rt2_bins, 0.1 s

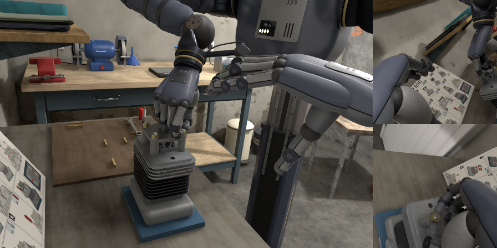R 490 -4 1053, -1 -1 -100, 93 36 -1, 7, tips 18 31 106, 18 63 108, 7 44 70, -10 41 60, -22 40 55. L 594 196 1166, 3 -65 -76, -4 76 -65, 96, tips 15 12 123, 21 -106 124, 4 -107 125, -13 -107 121, -28 -103 103. Base. Camera 895 335 1286, -72 -58 -36, -65 76 7

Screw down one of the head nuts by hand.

0 128 128 128 127 127 156 234 128 128 128 128 128 128 128 128 128 128 128 128 128 128 128 128 128 128 128 128 128 0 128 128 128 128 128 128 128 128 128 128 128 128 128 128 128 128 128 128
